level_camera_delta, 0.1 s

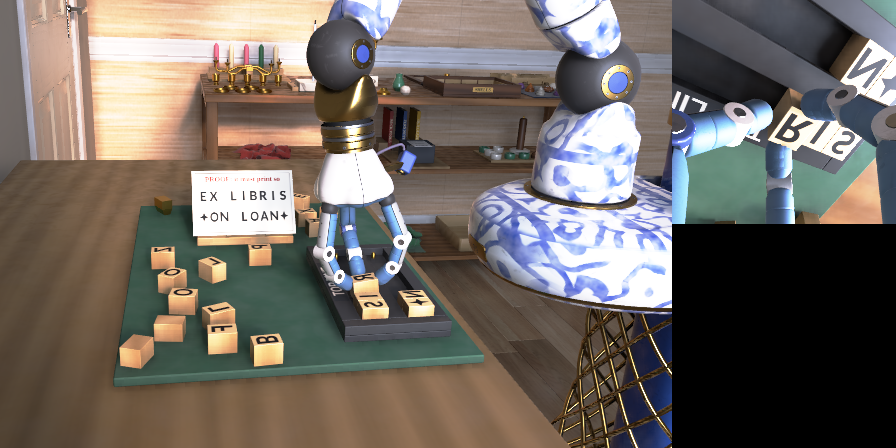R 44 321 784, 14 99 -5, 21 -8 -97, 25, tips 0 -17 143, 21 8 145, -20 7 145. Base. Camera 377, 1 32 95, 100 -5 0

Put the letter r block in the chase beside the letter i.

R499502500499500507485t500500500i490498497m510499497 B500500500
